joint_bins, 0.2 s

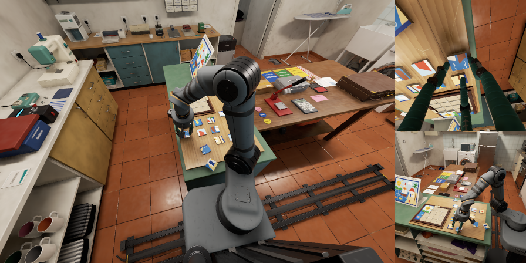R joints 19 -62 12 123 -27 41 13, 489 147 43, 25 1 -97, -52 85 -12, 57. Torso joints 699. Base. Head -10 52. Camera 14 156 646, 60 -11 -79, -18 -98 0

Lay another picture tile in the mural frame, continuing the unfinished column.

128 135 128 116 130 139 113 102 128 128 128 128 128 128
